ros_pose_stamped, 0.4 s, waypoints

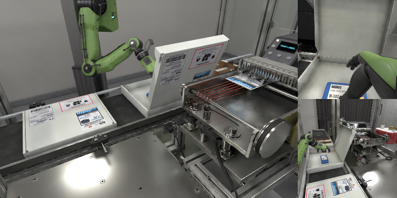R 495 -280 105, 40 25 -88, 54 -84 0, 91, tips 15 -6 124, 24 100 125, 6 100 125, -10 40 66. Camera 713 -1231 547, -25 83 -50, 96 28 -3
pose: {position: {x: 0.4949, y: -0.2800, z: 0.1051}, orientation: {x: -0.931, y: -0.274, z: -0.232, w: 0.067}}
gripper: {position: 0.0912}
thumb: {thumb_x: 0.0149, thumb_y: -0.0062, thumb_z: 0.1241}
index: {index_x: 0.0237, index_y: 0.0996, index_z: 0.1251}
middle: {middle_x: 0.0063, middle_y: 0.1003, middle_z: 0.1254}
ring: {ring_x: -0.0102, ring_y: 0.0399, ring_z: 0.0660}

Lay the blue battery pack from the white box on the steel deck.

pose: {position: {x: 0.4936, y: -0.2827, z: 0.0444}, orientation: {x: -0.924, y: -0.295, z: -0.232, w: 0.076}}
gripper: {position: 0.0918}
thumb: {thumb_x: 0.0150, thumb_y: -0.0064, thumb_z: 0.1240}
index: {index_x: 0.0244, index_y: 0.1002, index_z: 0.1255}
middle: {middle_x: 0.0061, middle_y: 0.1003, middle_z: 0.1258}
ring: {ring_x: -0.0101, ring_y: 0.0393, ring_z: 0.0666}
